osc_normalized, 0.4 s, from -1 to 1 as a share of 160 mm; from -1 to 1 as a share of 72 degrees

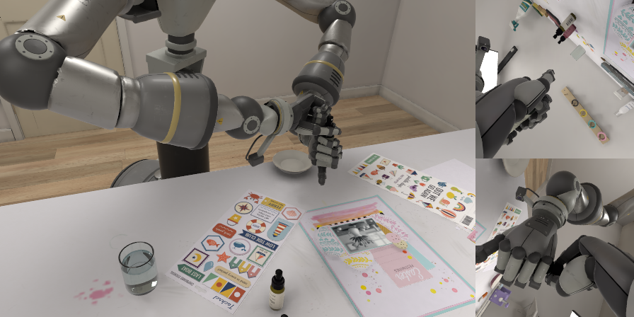R 515 -138 973, 92 29 -26, -29 96 1, 0, tips 13 34 102, 15 43 102, 6 38 54, -8 34 51, -17 33 46. L 557 -154 917, 97 -23 6, 23 97 -5, 0, tips 45 -84 65, 20 -39 47, 4 -33 58, -10 -32 57, -24 -38 61. Camera 634 -760 1293, -40 74 -54, 88 48 0

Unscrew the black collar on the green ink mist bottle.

[-0.008, 0.002, 0.002, 0.002, -0.005, 0.158, 1.00, 0.000, 0.000, 0.000, 0.000, 0.000, 0.000, 0.000, 0.002, -0.008, 0.001, -0.001, -0.013, -0.001, 0.006, -0.013, -0.026, -0.083, -0.003, -0.005, 0.000, -0.192, 1.00, 0.000, 0.000, 0.000, 0.000, 0.000, 0.000, 0.003, -0.004, -0.032, 0.000, 0.004, -0.019, 0.000, 0.005, -0.006]
